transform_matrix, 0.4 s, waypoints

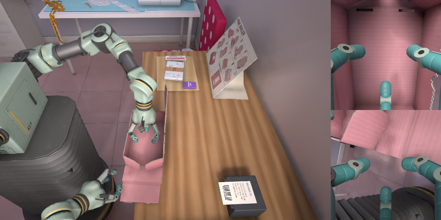R 409 -212 822, 46 70 -55, -25 -50 -83, 50, tips 0 -33 146, 29 16 146, -29 16 146. L 534 -56 872, -3 -23 -97, -91 -40 13, 66, tips 0 40 146, 34 -20 146, -37 -21 146. Base. Camera 581 -546 1586, 5 66 -75, 100 -6 1
right matrix: 0.853 -0.253 0.457 0.409 -0.520 -0.497 0.695 -0.212 0.051 -0.830 -0.555 0.822; gripper: 0.050; thumb: 0.000 -0.033 0.146; index: 0.029 0.016 0.146; middle: -0.029 0.016 0.146
left matrix: 0.417 -0.908 -0.031 0.534 -0.887 -0.399 -0.233 -0.056 0.199 0.125 -0.972 0.872; gripper: 0.066; thumb: 0.000 0.040 0.146; index: 0.034 -0.020 0.146; middle: -0.037 -0.021 0.146
base: 0.000 0.000 0.000

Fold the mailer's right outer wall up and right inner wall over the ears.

right matrix: 0.807 -0.267 0.527 0.405 -0.589 -0.440 0.678 -0.211 0.051 -0.857 -0.512 0.812; thumb: 0.000 -0.034 0.147; index: 0.029 0.017 0.146
left matrix: 0.406 -0.913 -0.029 0.533 -0.896 -0.392 -0.208 -0.072 0.179 0.110 -0.978 0.878; gripper: 0.064; middle: -0.035 -0.020 0.146
